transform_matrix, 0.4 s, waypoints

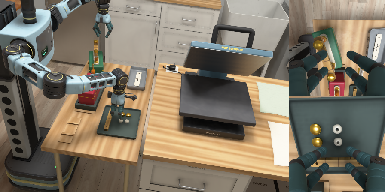R 543 -189 67, -1 0 -100, 0 -100 0, 33, tips 18 -25 131, 19 24 131, -19 24 131, -19 -24 131. L 361 267 261, 0 0 -100, 100 -1 0, 35, tips 18 26 131, 19 -25 131, -19 -25 131, -19 25 131. Base. Camera 736 -1334 1090, -4 79 -61, 99 12 9
right matrix: 1.000 0.003 -0.010 0.543 0.003 -1.000 0.004 -0.189 -0.010 -0.004 -1.000 0.067; gripper: 0.033; thumb: 0.018 -0.025 0.131; index: 0.019 0.024 0.131; middle: -0.019 0.024 0.131; ring: -0.019 -0.024 0.131
left matrix: 0.008 1.000 0.001 0.361 1.000 -0.008 0.003 0.267 0.003 0.001 -1.000 0.261; gripper: 0.035; thumb: 0.018 0.026 0.131; index: 0.019 -0.025 0.131; middle: -0.019 -0.025 0.131; ring: -0.019 0.025 0.131
base: 0.000 0.000 0.000

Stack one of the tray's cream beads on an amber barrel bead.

right matrix: 1.000 0.003 -0.004 0.544 0.003 -1.000 0.003 -0.193 -0.004 -0.003 -1.000 0.021; index: 0.019 0.025 0.131; middle: -0.019 0.025 0.131
left thumb: 0.018 0.025 0.131
